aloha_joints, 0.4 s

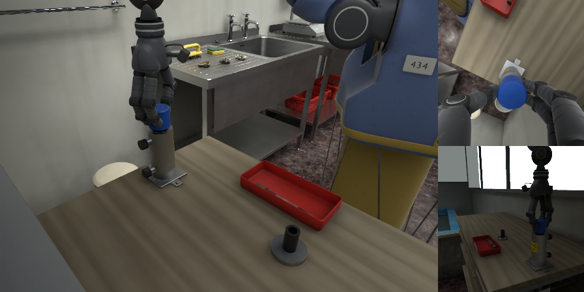R joints 4 120 -7 121 -71 24 118, 500 -617 188, 0 2 -100, 100 8 0, 42, tips 0 -33 176, 15 31 178, -15 32 178. Torso joints 608. Base. Camera 1025 -231 474, -79 -34 -51, -41 91 2
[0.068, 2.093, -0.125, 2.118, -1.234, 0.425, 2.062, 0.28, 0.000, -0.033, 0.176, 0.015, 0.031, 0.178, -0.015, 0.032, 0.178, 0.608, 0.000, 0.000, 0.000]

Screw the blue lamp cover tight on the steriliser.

[0.066, 2.092, -0.125, 2.117, -1.235, 0.424, 2.077, 0.30, 0.000, -0.035, 0.176, 0.015, 0.034, 0.178, -0.015, 0.035, 0.178, 0.609, 0.000, 0.000, 0.000]
